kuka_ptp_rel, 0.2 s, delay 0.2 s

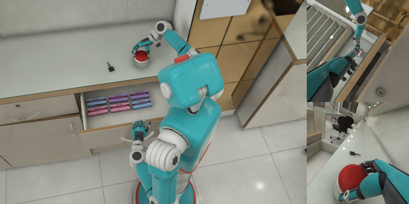R joints 46 46 -15 52 89 -82 -36, 393 -275 254, -18 44 -88, 90 44 4, 55, tips 10 -4 82, 14 61 83, 2 62 83, -8 59 80, -18 58 72. L joints -22 22 -23 115 97 -30 -95, 213 -10 183, 38 -61 -70, -33 62 -72, 0, tips 42 -63 53, 15 -53 69, 3 -55 73, -9 -51 70, -21 -45 60. Torso joints 394. Camera -60 469 1368, 22 -45 -87, -84 -54 7

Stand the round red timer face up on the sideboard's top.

R: PTP_REL {A1 0.60, A2 -1.30, A3 -0.65, A4 -0.19, A5 -0.86, A6 0.83, A7 0.61}
R: GRIP(41.2)
